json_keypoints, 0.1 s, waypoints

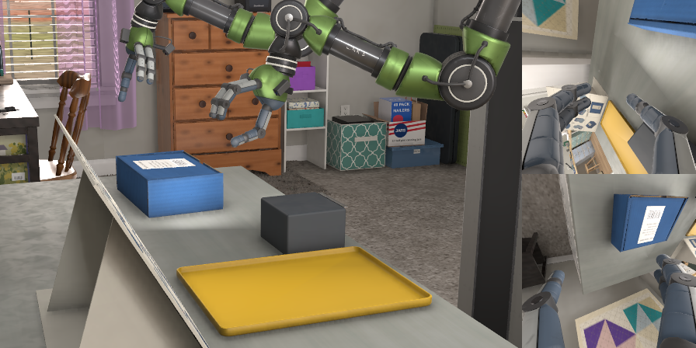R 640 -455 210, 27 43 -86, -14 90 41, 126, tips 0 -74 145, 12 73 147, -12 73 147. L 585 -5 190, 80 18 -58, -56 -12 -82, 50, tips 0 34 146, 12 -33 147, -12 -33 147. Base. Camera 1131 1341 454, -40 -88 -24, -91 41 1
{"right": {"points": [607.3, -506.1, 313.6, 650.3, -520.7, 180.6, 630.2, -388.7, 239.9], "thumb": [0.0, -74.1, 145.4], "index": [11.5, 73.3, 146.8], "middle": [-11.5, 72.8, 146.9]}, "left": {"points": [489.5, -26.6, 258.7, 565.7, -9.5, 161.1, 604.9, -0.8, 218.2], "thumb": [0.0, 33.7, 145.7], "index": [11.5, -33.2, 146.6], "middle": [-11.5, -33.2, 146.5]}, "base": [0.0, 0.0, 0.000]}

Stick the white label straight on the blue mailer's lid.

{"done": true}
